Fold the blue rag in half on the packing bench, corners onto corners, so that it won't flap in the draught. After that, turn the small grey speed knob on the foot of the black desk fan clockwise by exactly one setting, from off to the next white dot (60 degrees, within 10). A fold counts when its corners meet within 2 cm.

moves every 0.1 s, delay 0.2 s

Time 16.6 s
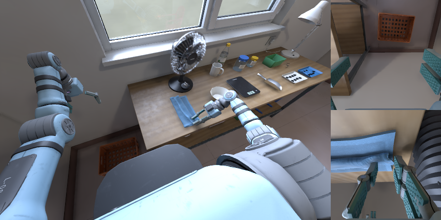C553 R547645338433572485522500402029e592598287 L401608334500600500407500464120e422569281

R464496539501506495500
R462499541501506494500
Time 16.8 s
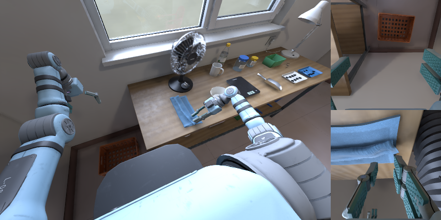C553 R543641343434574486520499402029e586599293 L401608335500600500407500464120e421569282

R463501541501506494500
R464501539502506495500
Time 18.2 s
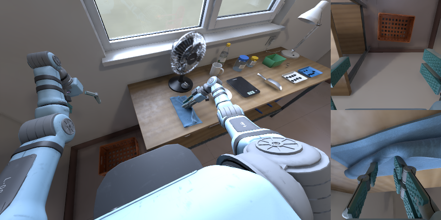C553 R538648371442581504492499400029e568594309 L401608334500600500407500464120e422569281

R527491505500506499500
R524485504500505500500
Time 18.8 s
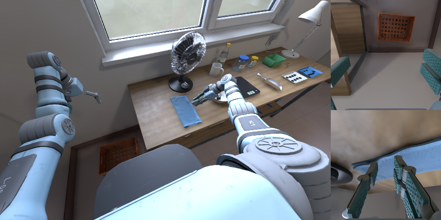C553 R554642374442581510482499402029e576589309 L401608334500600500407500464120e421569281

hold
hold
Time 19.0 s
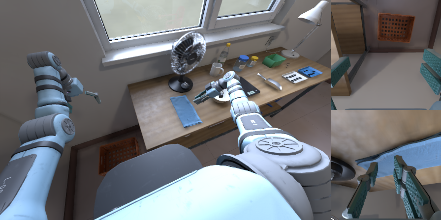C553 R554639374442581510482499402029e577589309 L401608334500600500407500464120e422569281

hold
L500501499
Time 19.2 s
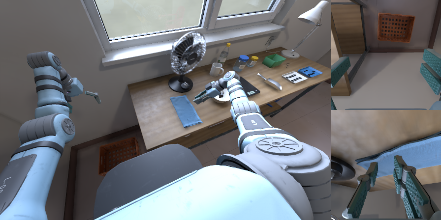C553 R554639374442581510482499402029e577589309 L401608334500600500407500464120e422569281

Re502504499 L500504499e500505500
Re503508499 L500508500e500508500
R500499500e504510499 L500511500e500511500
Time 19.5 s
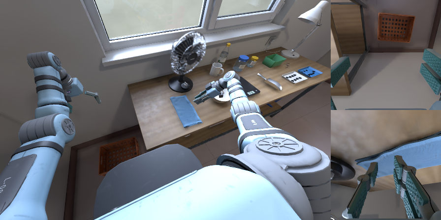C553 R554639374442581510482499402029e577589309 L401608334500600500407500464120e422570281

Re504511499 L500513500e500513500
Re504513500 L500515500e500515500
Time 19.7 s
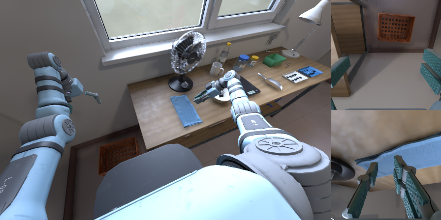C553 R554637374442581510482499402029e578589309 L401608334500600500407500464120e422570281

Re504514500 L500517500e500517500
Re504515501 L500518500e500519500
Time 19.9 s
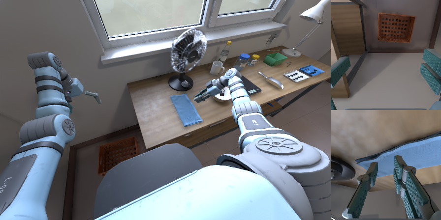C553 R554634374443581510482499402029e579589308 L401608334500600500407500464120e422570281

Re504516501 L500520500e500521500
Re504516502 L500521500e500522500
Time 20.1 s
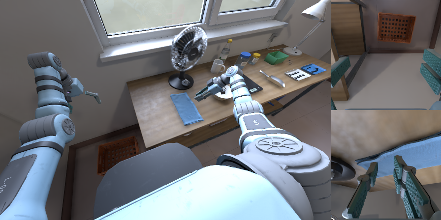C553 R554630374443581510482499402029e580588308 L401608334500600500407500464120e422570281

Re503515502 L500521500e500521500
Re502514503 L500521499e500521500
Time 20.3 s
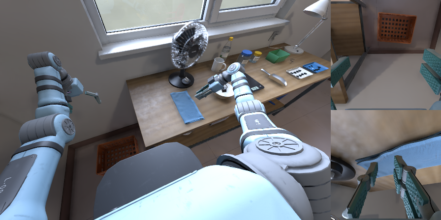C553 R554625374443581510481500402029e581587309 L401608334500600500407500464120e422570281

Re502513503 L500519499e500520500
Re501512503 L499518500e500519500
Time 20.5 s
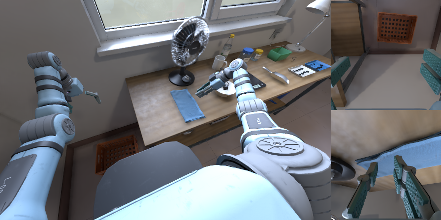C553 R554621374443581510481500402029e581586309 L401608334500600500407500464120e422570281

R500500500e501511503 L499516500e500516500
Re500509503 L500514500e500515500
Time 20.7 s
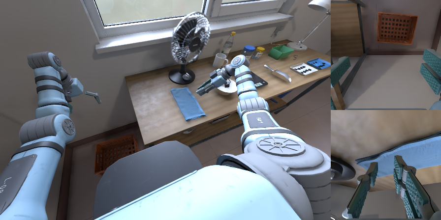C553 R554617374443581510481500402029e582584310 L401608334500600500407500464120e422570281

Re500508502 L500512500e500513500
R499500500 L500509500
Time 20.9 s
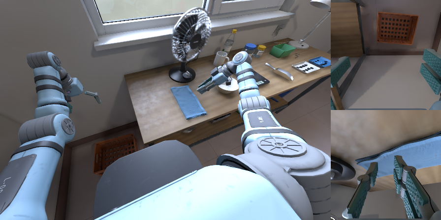C553 R555613374443581510482500402029e582583310 L401608334500600500407500464120e422570281

Re500503501 L500506499e500506500
R500501499
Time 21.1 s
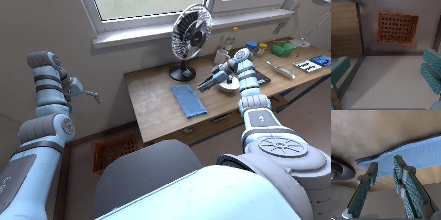C553 R554610374442581510482499402029e582581311 L401607334500600500407500464120e422569281

hold
hold
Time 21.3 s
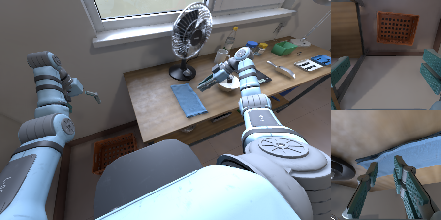C553 R554610374442581510482499402029e582581311 L401608334500600500407500464120e422570281

hold
R499499509501506503518
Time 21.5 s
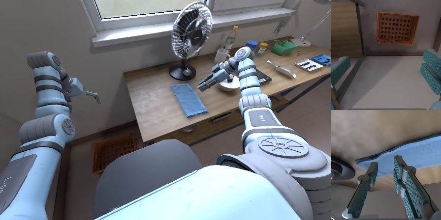C553 R554610374442581510482499402029e582581311 L401608334500600500407500464120e422569281

R497498517501512506500
R496498521502515508500
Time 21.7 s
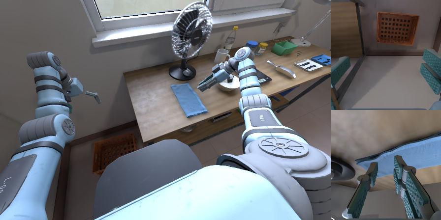C553 R554610375441580512479499402030e582581311 L401608334500600500407500464120e422569281

R497498521502515508500
R497498521502515508500
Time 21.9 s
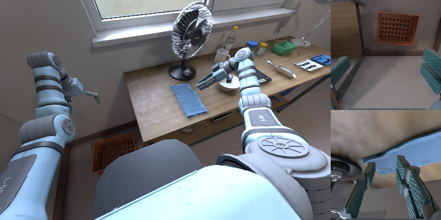C553 R553609379439577519469499405047e582581311 L401608334500600500407500464120e422569281

R497498521502515508500 L500500500
R497498521502515508500
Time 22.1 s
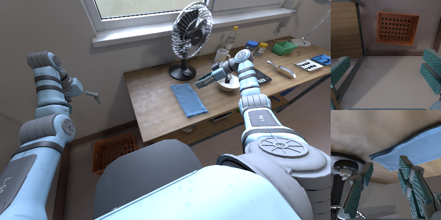C553 R553609384437573526459497409047e582581311 L401608334500600500407500464120e421569281

R497498521502516508500
R497498522503516508500
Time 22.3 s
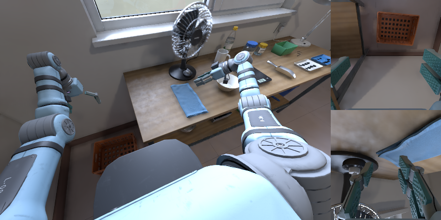C553 R552609388436569534450496414047e581582311 L401608334500600500407500464120e422569281

R497497522503515508500
R497497521502515508500
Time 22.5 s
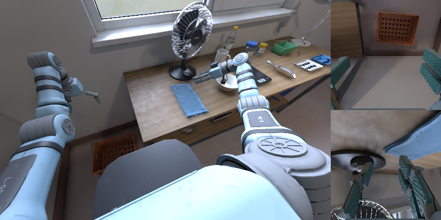C553 R552608393436565542441494420047e581583310 L401608334500600500407500464120e422569281

R497498521502516508500
R497498521503516508500
